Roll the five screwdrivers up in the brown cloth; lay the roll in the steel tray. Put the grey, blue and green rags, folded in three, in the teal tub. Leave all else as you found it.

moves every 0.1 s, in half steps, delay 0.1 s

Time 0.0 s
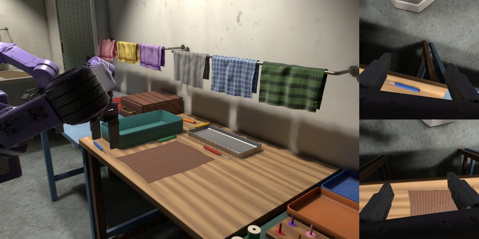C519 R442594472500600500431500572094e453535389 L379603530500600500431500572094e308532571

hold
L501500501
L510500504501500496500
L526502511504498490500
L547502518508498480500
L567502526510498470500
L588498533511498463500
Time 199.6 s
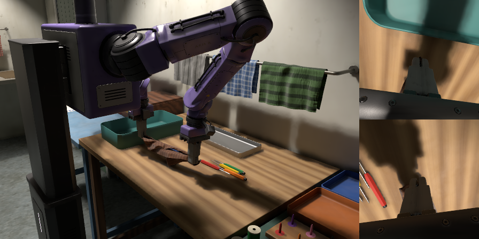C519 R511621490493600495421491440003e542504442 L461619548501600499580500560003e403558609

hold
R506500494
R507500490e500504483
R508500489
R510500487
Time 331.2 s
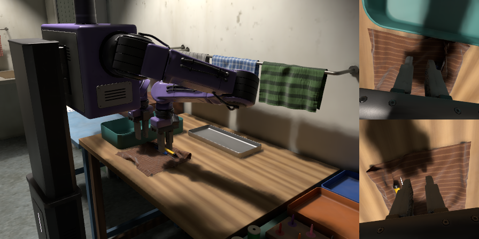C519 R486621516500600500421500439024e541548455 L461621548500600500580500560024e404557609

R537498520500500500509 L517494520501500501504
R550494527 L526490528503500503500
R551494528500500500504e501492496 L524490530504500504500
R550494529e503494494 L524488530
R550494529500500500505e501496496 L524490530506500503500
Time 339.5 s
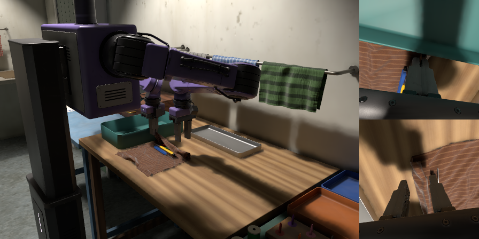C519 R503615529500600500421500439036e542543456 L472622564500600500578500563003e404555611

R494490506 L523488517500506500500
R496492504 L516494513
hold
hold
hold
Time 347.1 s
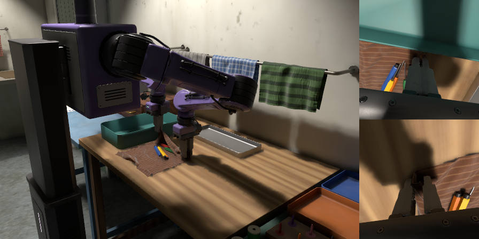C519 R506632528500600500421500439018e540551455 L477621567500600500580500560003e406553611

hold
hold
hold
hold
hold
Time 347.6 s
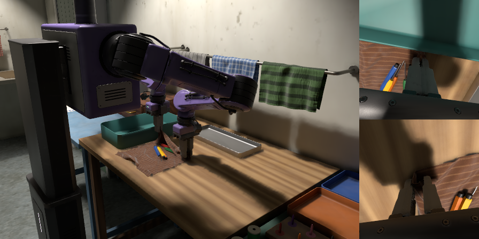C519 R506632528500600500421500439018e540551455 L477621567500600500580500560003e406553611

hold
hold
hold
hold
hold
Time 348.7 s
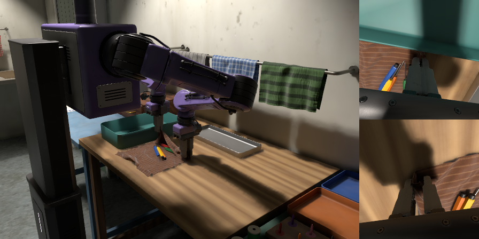C519 R506632528500600500421500439018e540551455 L477621567500600500580500560003e406553611

hold
hold
hold
hold
hold
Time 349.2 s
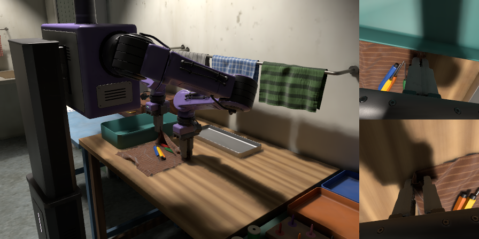C519 R506632528500600500421500439018e540551455 L477621567500600500580500560003e406553611

hold
hold
hold
R500500500500500500497
R500500500500500500497
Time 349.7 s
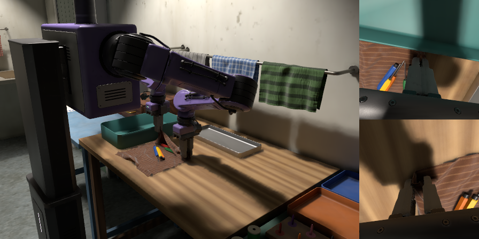C519 R506632528500600500421500439018e540551455 L477621567500600500580500560003e406553611

R500500500500500500497
hold
R500498500500500500497
hold
R500500500500500500497
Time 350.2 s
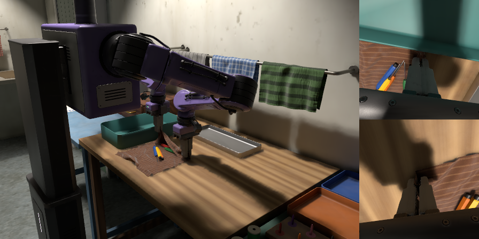C519 R506632528500600500421500439009e540551455 L477621567500600500580500560003e406553611

hold
hold
hold
R500500500500500500497
hold
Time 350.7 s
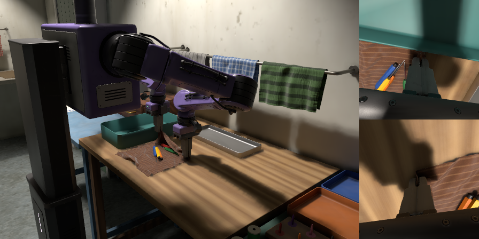C519 R506632528500600500421500439002e540551455 L477621567500600500580500560003e406553611

hold
hold
hold
R500500500500500500506
R500496500 L500498500
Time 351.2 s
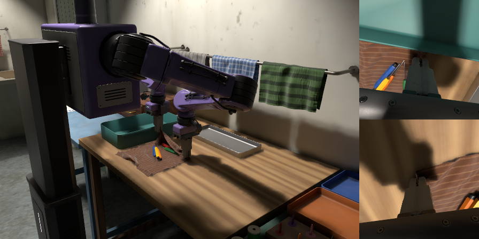C519 R506632528500600500421500439002e540551455 L477621567500600500580500560003e406553611

R500492500 L499494501
R501486499 L499490501
R501484499 L499488501
R501484499 L499488501
R500486500 L499488501e497500500
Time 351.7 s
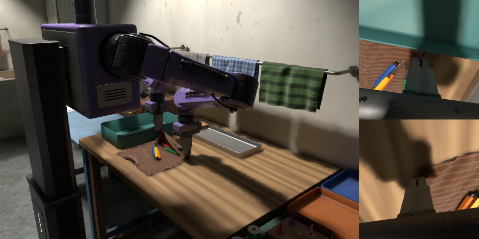C519 R507630528500600500421500439003e540550455 L477619567500600499580500560003e406552611

R500486500 L500488500501500499500
R500484500503500497500 L500490500503500497500
R499484499504500496500 L499490499506500494500
R497486497504500493500e501500493 L497490497506500494500
R494486494504500493500 L496488496504500493500
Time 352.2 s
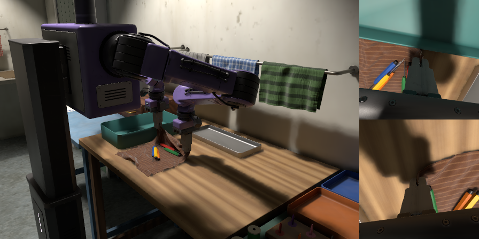C519 R507626527502600501421502439003e541548454 L476617567502600502580497560003e405552612

R491488494504500493500 L494490494504500493500
R491488494506500494500 L493490496504500493500
R490488493506500494500 L491492494506500494500
R491490492506500494500 L491492494506500494500
R494494494 L496494496
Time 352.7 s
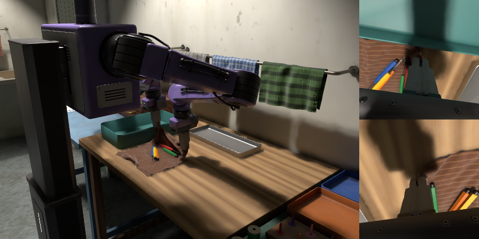C519 R505623526507600505421509439003e541548453 L475614566507600505579491560003e403551612

hold
hold
hold
hold
hold
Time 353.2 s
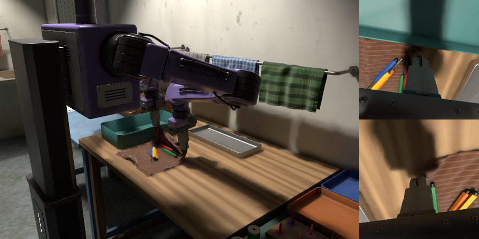C519 R504623526508599506421510439003e541547452 L475614566508599506579490560003e403551612

hold
hold
hold
hold
hold
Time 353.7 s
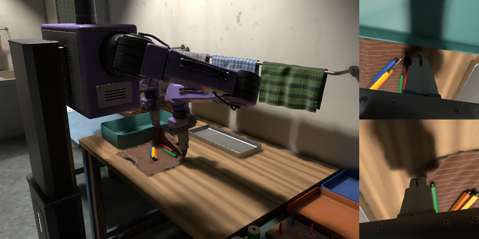C519 R504623526508599506421510439003e541547452 L475614566508599506579490560003e403551612

hold
hold
hold
hold
hold
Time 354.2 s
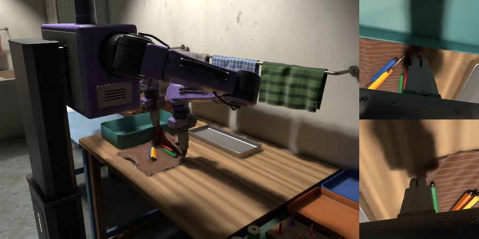C519 R504623526508599506421510439003e541547452 L475614566508599506579490560003e403551612

hold
hold
hold
hold
R506502503496500504500 L510506507494500506500
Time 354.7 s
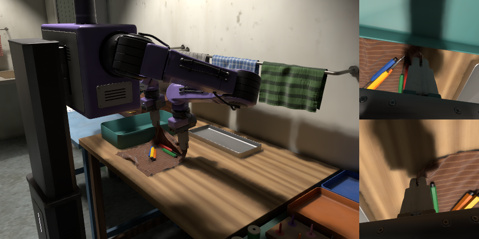C519 R504623526508599506421510439003e541547452 L475614566508599506579490560003e403551612

R511506508492500509500 L520512517492500511500
R516510513489500514500 L527516521487500516500
R516512513489500514500 L528518522487500516500e524510493
R514512511489500514500 L527520521487500516500
R511512508489500514500 L523522520489500514500
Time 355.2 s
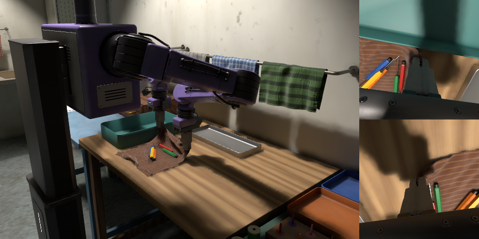C519 R507625528500600500421500439003e541547454 L479617570499600499580502560003e407551612

R511514508487500516500 L521524518489500514500
R511516508489500517500 L520526520489500514500
R511516508490500516500e493514516 L520530517489500514500
R510516507489500514500e492516514 L518532515490500513500
R507518504489500514500 L516532513490500513500
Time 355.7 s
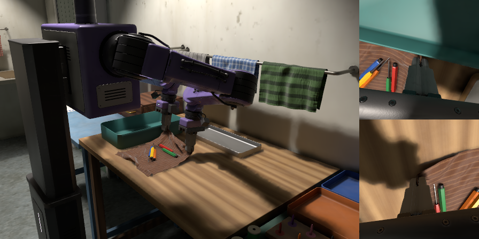C519 R509628530488599491422485440003e540549458 L484623574487599490579516559003e414553609

R506518506489500514500 L513532510490500513500
R504518504489500514500 L510536507489500514500
R504516504489500514517 L509536508489500514500e527520481
R503512503493500510500 L506524506
hold
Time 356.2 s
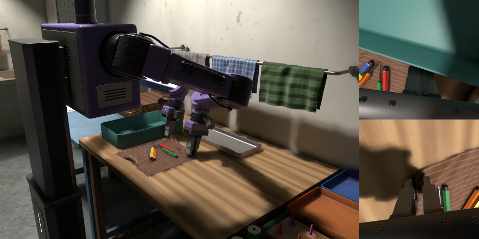C519 R511633531476595481425470442020e538552463 L487631576476595481576531557003e421558605

hold
R499500499500500500500 L499500499
hold
hold
hold
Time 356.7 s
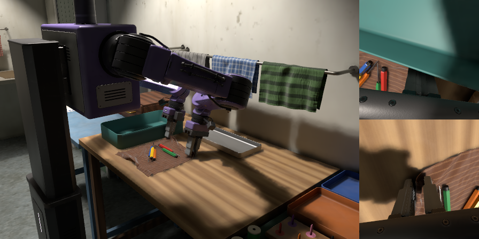C519 R511633531476595481425469442020e538552463 L487631576476595481576530557003e421558605

hold
hold
R507484504504500496500
R511468508506500491500
R511460508508500489500
R503462506510502487505
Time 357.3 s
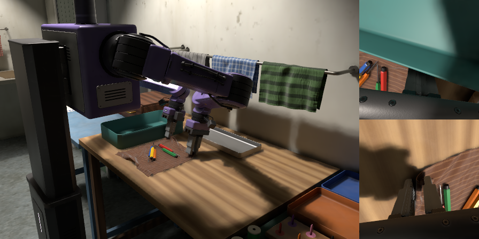C519 R512630531478596483424472441020e539551462 L487631576476595481576531557003e421558605

R490464504510512487500e508484486
R473468504507524487507e507484490
R446470506507532487500e503488503
R427474509506534489505e500488517
R411480511506536489500e495494531
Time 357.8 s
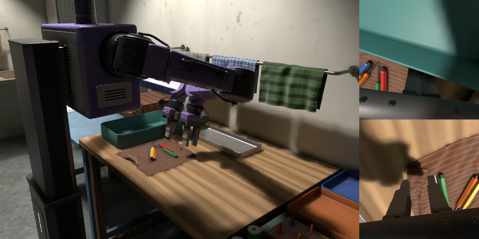C519 R506622533487599492414485452036e541546461 L487631576476595481576531557003e421558605

R410488512506536489504e492496540
R414496511506534489500e486502545
R421502509503532491504
R424506509503532491500
R425512508501532493503
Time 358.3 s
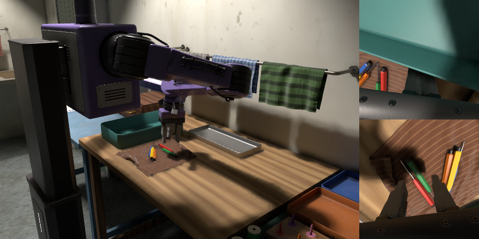C519 R489620535494600498404494473044e539546469 L487631576476595481576530557003e421558605

R422518508501532493500e471510558
R428522508501530493500e466518554
R451516505503520494500
R476508502
hold
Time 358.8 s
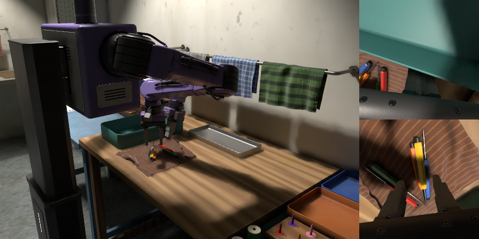C519 R473624537500600500400500496047e532548481 L487631576476595481576530557003e421558605

R500500500500500500500
hold
hold
hold
hold
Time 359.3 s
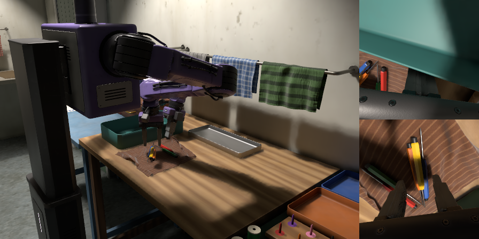C519 R472624537500600500400500497047e532548482 L487631576476595481576530557003e421558605

hold
hold
hold
hold
hold
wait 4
